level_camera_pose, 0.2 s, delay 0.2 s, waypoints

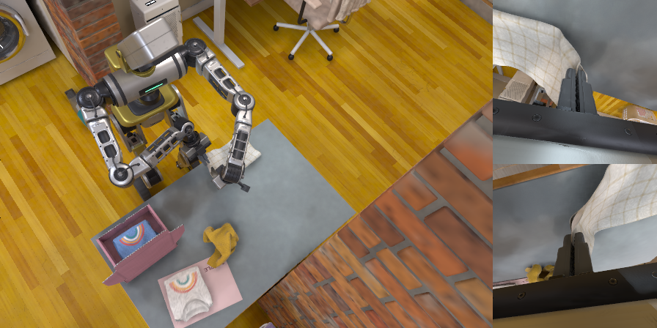R -49 1455 678, 39 87 -29, 72 -10 68, 3. L 20 1445 605, -17 94 31, -72 10 -68, 2. Base. Camera 1546, 8 90 42, 100 -8 0
R488864419539587471572490568003 L505861401483594531428510432002 B500500500

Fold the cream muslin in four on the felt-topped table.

R488858421541586471568492573002 L508855404483594531428509432004
